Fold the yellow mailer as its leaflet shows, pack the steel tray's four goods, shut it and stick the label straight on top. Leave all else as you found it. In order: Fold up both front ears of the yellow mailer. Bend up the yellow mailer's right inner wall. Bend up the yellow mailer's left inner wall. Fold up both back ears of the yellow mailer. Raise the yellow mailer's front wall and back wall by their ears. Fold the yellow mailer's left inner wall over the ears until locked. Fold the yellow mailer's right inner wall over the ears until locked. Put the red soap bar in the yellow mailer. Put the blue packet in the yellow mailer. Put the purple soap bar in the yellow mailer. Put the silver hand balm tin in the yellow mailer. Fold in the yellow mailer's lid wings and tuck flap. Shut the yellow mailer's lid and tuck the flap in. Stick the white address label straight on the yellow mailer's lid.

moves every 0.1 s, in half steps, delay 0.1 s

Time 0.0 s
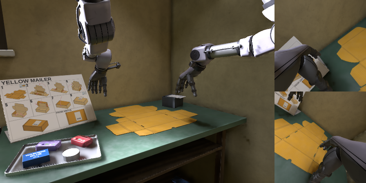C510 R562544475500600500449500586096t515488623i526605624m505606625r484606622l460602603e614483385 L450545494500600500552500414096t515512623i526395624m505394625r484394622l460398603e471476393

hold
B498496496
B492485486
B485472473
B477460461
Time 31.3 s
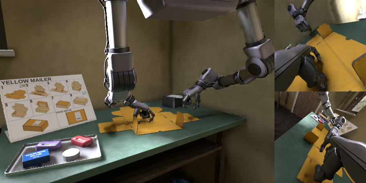C510 R574572496488599496405487472026t515518609i523574610m505544574r489540566l473538559e628509437 L508586483510599503405510472026t516481608i523425609m505456574r489460566l473462559e487517404

R521546529 Lt497502503
R510532509
R504516505
R501504502
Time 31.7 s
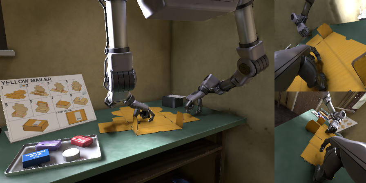C510 R580581504488599496405487472026t515518609i523575610m505544574r489540566l473538559e624509445 L508586483510599503405510472025t516481608i523425609m505456574r489460566l473462559e487517404

hold
Lt496502503
hold
hold
hold
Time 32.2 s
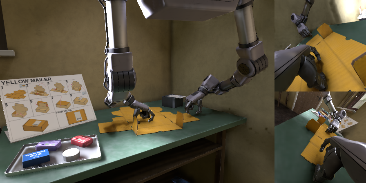C510 R580582504488599497405488472026t515518609i523575610m505544574r489540566l473538559e624509446 L508586483510599503405510472025t516481608i523425609m505456574r489460566l473462559e487517404

R503500501
hold
hold
R502500499
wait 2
R500512500
R498526501 Lt497502503
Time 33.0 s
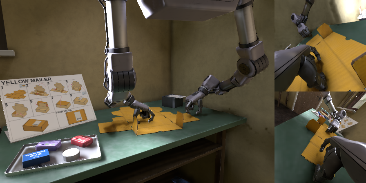C510 R580582504488599497405488472026t515518609i523575610m505544574r489540566l473538559e624509446 L508586483510599503405510472025t515481608i523425609m505456574r489460566l473462559e487517404

R494528500
R490520497
R488512496
R486504496
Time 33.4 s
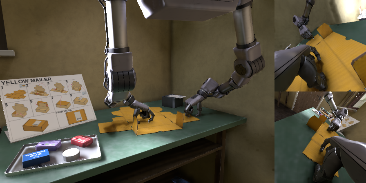C510 R578587504488599497405487472026t515518608i523575610m505544574r489540566l473538559e621510447 L508586483510599503405510472025t516481608i523425609m505456574r489460566l473462559e487517404

R487504494 Lt497501503
R492502496
R497496497498500507500
R497486497496500512500
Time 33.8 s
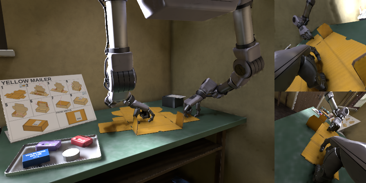C510 R577587504489599497405488472027t515517608i523575610m505544574r489540566l473538559e620511446 L508586483510599503405510472026t516482608i523425609m505456574r489460566l473462559e487517404

R497480497495500515500
R495476498496500512500 Lt497501503
R492474496496500512500t501503498
R488472496495500510500 Lt497500503
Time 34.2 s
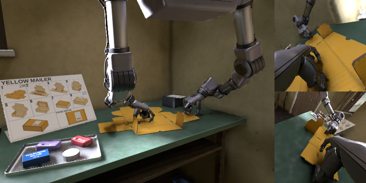C510 R576583503481598495406480472028t515516610i523575610m505544574r489540566l473538559e622510446 L508586483510599503405510472026t516482608i523425609m505456574r489460566l473462559e487517404

R483468493497500510500t501504498
R475464490498500507500t500505498
R464462487499500503500
R452462485501500496500t500505499
